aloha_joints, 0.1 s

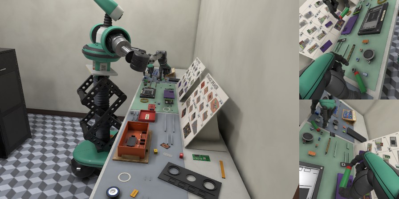R joints 20 76 -26 131 69 -55 7, 405 -209 929, 0 0 -100, 77 64 0, 40, tips 16 10 125, 15 85 125, 6 45 63, -10 43 56, -22 42 51. L joints 63 56 -77 114 80 -48 -20, 415 82 868, 0 -1 -100, -31 95 -1, 54, tips 15 0 125, 15 -93 125, 6 -44 74, -10 -40 66, -21 -39 59. Torso joints 278. Base. Camera -354 -1534 1347, 41 83 -37, 90 -42 5
[1.098, 0.980, -1.344, 1.998, 1.399, -0.842, -0.341, 0.56, 0.015, 0.000, 0.125, 0.015, -0.093, 0.125, 0.006, -0.044, 0.074, -0.010, -0.040, 0.066, -0.021, -0.039, 0.059, 0.356, 1.326, -0.449, 2.279, 1.208, -0.951, 0.122, 0.42, 0.016, 0.010, 0.125, 0.015, 0.085, 0.125, 0.006, 0.045, 0.063, -0.010, 0.043, 0.056, -0.022, 0.042, 0.051, 0.278, 0.000, 0.000, 0.000]

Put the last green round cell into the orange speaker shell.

[1.091, 0.991, -1.345, 2.023, 1.334, -0.828, -0.242, 0.56, 0.015, 0.000, 0.125, 0.015, -0.093, 0.125, 0.006, -0.044, 0.074, -0.010, -0.041, 0.066, -0.021, -0.040, 0.059, 0.355, 1.327, -0.449, 2.279, 1.208, -0.951, 0.122, 0.26, 0.016, 0.018, 0.124, 0.015, 0.076, 0.126, 0.006, 0.045, 0.063, -0.010, 0.043, 0.056, -0.021, 0.042, 0.051, 0.278, 0.000, 0.000, 0.000]
